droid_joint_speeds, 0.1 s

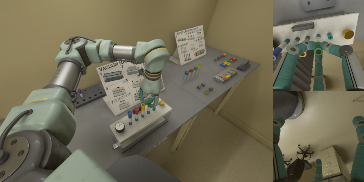R joints 163 66 -129 102 -122 151 -128, 333 -431 441, 0 0 -100, 14 -99 0, 142, tips 0 -84 145, 73 42 146, -72 42 146. L joints 94 47 -88 118 -124 115 34, 434 216 195, 0 1 -100, 100 3 0, 11, tips 0 13 147, 12 -7 146, -13 -7 146. Torso joints 420. Base. Head 35 42. Camera 93 47 612, 60 43 -68, 58 -82 0

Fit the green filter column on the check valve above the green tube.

[0.00, 0.00, 0.00, 0.00, 0.00, 0.00, 0.00, 0.00, 0.000, 0.000, 0.000, 0.000, 0.000, 0.000, 0.000, 0.000, 0.000, 0.00, 0.00, 0.00, 0.00, 0.00, 0.00, 0.00, 0.89, 0.000, 0.014, 0.002, 0.014, -0.008, 0.003, -0.016, -0.006, 0.002, 0.000, 0.000, 0.000, 0.00, 0.00, 0.00]
